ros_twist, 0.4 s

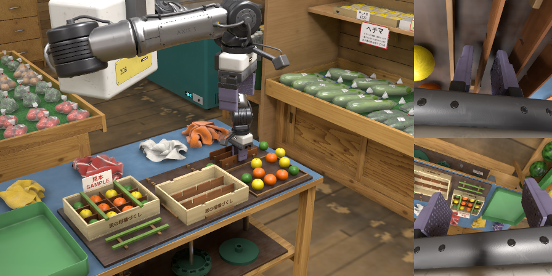R 537 -313 608, 0 0 -100, 0 -100 0, 94. L 273 453 40, 0 0 -100, -86 50 0, 26. Base. Camera 901 -1306 1019, -36 82 -44, 92 40 0

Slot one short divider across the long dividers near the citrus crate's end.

right_twist: {linear: {x: 0.000, y: 0.000, z: 0.000}, angular: {x: 0.00, y: 0.00, z: 0.00}}
right_gripper: {position: 0.094}
left_twist: {linear: {x: -0.001, y: 0.000, z: 0.000}, angular: {x: 0.00, y: 0.00, z: 0.00}}
left_gripper: {position: 0.000}
cmd_vel: {linear: {x: 0.000, y: 0.000}, angular: {z: 0.000}}
